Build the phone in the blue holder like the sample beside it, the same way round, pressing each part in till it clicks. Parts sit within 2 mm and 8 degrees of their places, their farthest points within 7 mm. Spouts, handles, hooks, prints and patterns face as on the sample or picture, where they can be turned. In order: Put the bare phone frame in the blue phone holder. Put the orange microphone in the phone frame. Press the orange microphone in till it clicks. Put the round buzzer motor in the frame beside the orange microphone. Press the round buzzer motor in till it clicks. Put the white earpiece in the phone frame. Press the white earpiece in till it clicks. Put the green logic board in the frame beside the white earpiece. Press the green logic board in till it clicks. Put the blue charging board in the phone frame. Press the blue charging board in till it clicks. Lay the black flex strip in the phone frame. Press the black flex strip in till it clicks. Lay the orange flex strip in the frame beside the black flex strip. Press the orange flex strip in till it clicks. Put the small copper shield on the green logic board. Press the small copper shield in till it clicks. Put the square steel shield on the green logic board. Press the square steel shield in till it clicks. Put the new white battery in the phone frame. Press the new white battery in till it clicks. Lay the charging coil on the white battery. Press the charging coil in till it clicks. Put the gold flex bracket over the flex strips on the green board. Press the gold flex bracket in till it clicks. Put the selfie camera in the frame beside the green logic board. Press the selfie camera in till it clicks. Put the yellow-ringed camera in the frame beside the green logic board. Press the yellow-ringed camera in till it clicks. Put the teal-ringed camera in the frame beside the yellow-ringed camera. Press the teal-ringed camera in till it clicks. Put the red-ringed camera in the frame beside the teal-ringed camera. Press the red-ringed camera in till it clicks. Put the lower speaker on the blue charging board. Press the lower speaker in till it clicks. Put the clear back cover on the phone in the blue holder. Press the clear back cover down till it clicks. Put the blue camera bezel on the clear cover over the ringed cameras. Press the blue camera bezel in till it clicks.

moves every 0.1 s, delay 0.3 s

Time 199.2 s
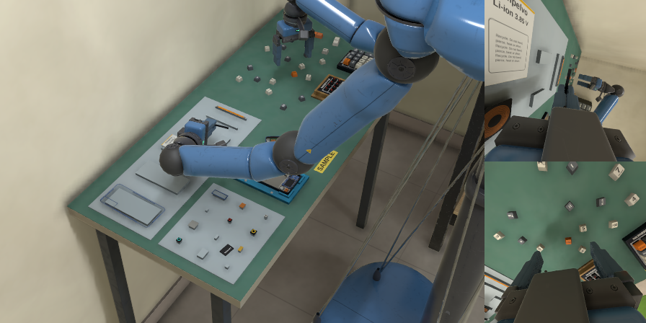C546 R538798646500600499592500538094e599749595 L478797574535529589511404527005e527750495

hold
hold
hold
hold
hold
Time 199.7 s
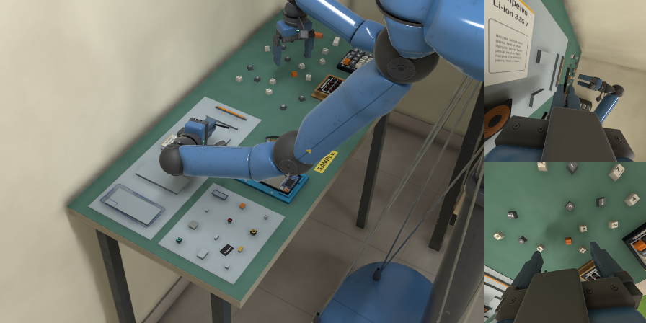C546 R538798646500600499592500538094e599749595 L478798574535529589511404527009e527750495

hold
hold
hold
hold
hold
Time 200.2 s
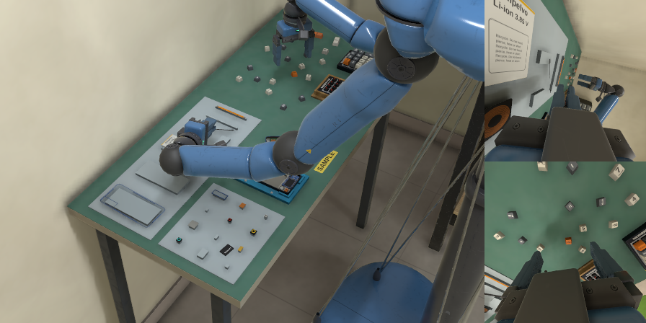C546 R538798646500600499592500538094e599749595 L478798574535529589511404527009e527750495

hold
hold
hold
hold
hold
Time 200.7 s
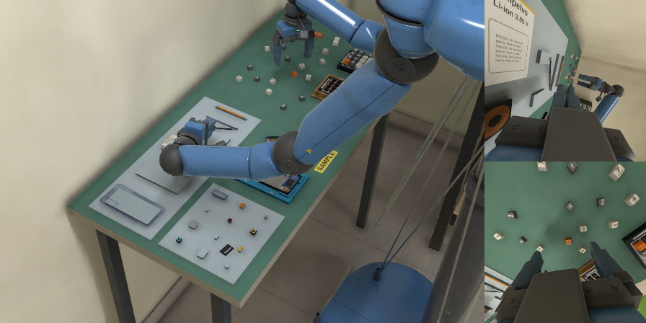C546 R538798646500600499592500538094e599749595 L478798574535529589511404527009e527750495

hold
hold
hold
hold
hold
